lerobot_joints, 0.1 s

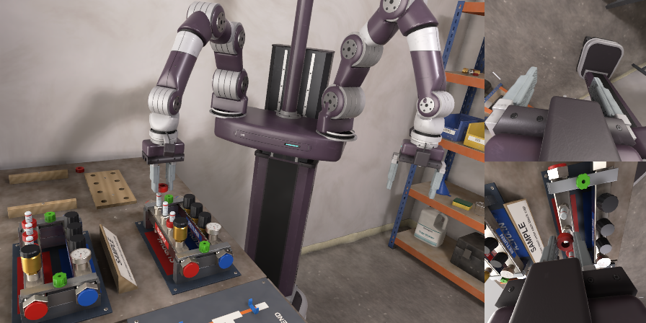R joints 0 22 40 79 -1 39 130, 476 -189 171, 0 -1 -100, -77 63 -1, 29. L joints 52 10 16 125 0 28 -52, 242 417 226, 0 0 -100, 0 -100 0, 94. Torso joints 767. Base. Camera 1235 276 600, -88 -30 -36, -35 93 10
{"right_j1.pos": -0.1, "right_j2.pos": 21.9, "right_j3.pos": 39.9, "right_j4.pos": 78.7, "right_j5.pos": -0.8, "right_j6.pos": 39.4, "right_j7.pos": 130.0, "right_grip.pos": 30, "left_j1.pos": 51.6, "left_j2.pos": 10.5, "left_j3.pos": 16.4, "left_j4.pos": 124.8, "left_j5.pos": 0.2, "left_j6.pos": 28.3, "left_j7.pos": -51.7, "left_grip.pos": 100, "t1.pos": 767.0, "forward.pos": 0.0, "left.pos": 0.0, "turn_left.pos": 0.0}

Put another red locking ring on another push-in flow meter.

{"right_j1.pos": -2.3, "right_j2.pos": 25.0, "right_j3.pos": 39.3, "right_j4.pos": 76.2, "right_j5.pos": -0.1, "right_j6.pos": 39.3, "right_j7.pos": 131.6, "right_grip.pos": 27, "left_j1.pos": 51.7, "left_j2.pos": 10.4, "left_j3.pos": 16.4, "left_j4.pos": 124.9, "left_j5.pos": 0.3, "left_j6.pos": 28.3, "left_j7.pos": -51.9, "left_grip.pos": 100, "t1.pos": 767.0, "forward.pos": 0.0, "left.pos": 0.0, "turn_left.pos": 0.0}
